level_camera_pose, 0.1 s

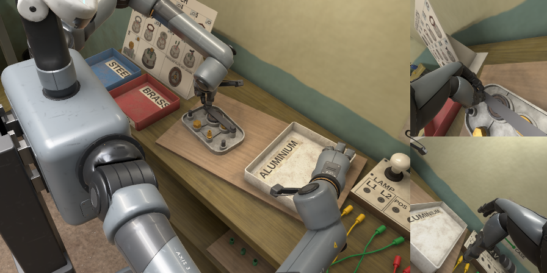R 308 774 633, 31 85 42, 37 -52 77, 96, tips 17 -13 122, 29 106 123, 6 107 125, -18 107 121. L 24 901 1027, -1 100 1, 16 1 -99, 7, tips 17 -34 123, 24 -56 125, 6 -60 125, -14 -42 56. Camera 969, 1 72 70, 100 -2 0
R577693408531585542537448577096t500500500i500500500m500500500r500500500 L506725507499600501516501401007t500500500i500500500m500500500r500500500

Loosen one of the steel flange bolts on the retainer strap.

L506725507499600500558501418000t502485495i499507497m500508496
